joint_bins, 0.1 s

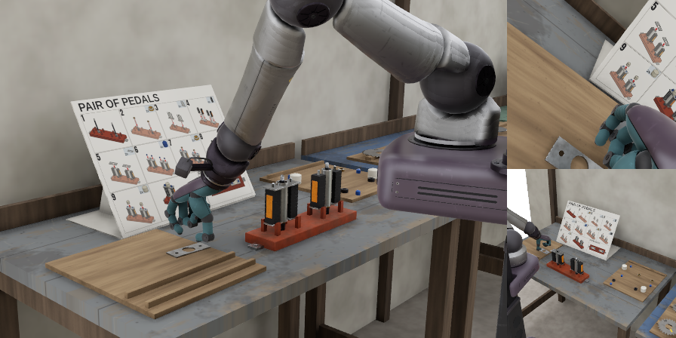R joints -61 68 -50 116 137 19 -72, 509 84 832, 0 0 -100, 94 -34 0, 26, tips 16 19 107, 17 76 107, 6 44 74, -10 40 66, -21 39 60. Torso joints 737. Base. Camera -82 1117 1261, 40 -89 -24, -91 -41 1

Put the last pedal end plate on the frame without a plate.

128 128 129 128 128 127 129 68 128 128 128 128 128 128 128 128 128 128 128 128 128 128 128 128 128 128 128
